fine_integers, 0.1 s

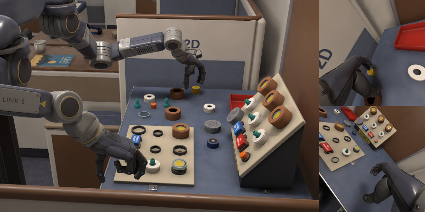R 341 -250 131, 0 0 -100, 94 34 0, 68, tips 15 5 124, 24 88 126, 6 88 126, -10 40 66, -22 39 59. L 525 458 68, -1 0 -100, -66 -75 0, 65, tips 15 -7 124, 23 -87 126, 6 -87 125, -10 -40 66, -21 -39 60. Base. Camera 489 -989 699, -6 89 -46, 100 7 0
34107,-25034,13139,-17978,-25710,-13,6783,1505,529,12444,2353,8815,12551,616,8808,12560,-986,3994,6607,-2153,3885,5947,52477,45790,6755,29391,-11047,-111,6519,1494,-651,12410,2344,-8688,12554,619,-8650,12544,-969,-4031,6580,-2111,-3882,5977,0,0,0

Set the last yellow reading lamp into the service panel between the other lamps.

34101,-25041,13145,-17973,-25709,-30,6795,1511,538,12446,2350,8833,12550,612,8896,12558,-994,4005,6568,-2131,3887,5957,53436,49842,6748,29490,-10831,-83,6549,1502,-561,12394,2328,-8681,12551,550,-8667,12535,-973,-4040,6557,-2130,-3924,5934,-11,0,2
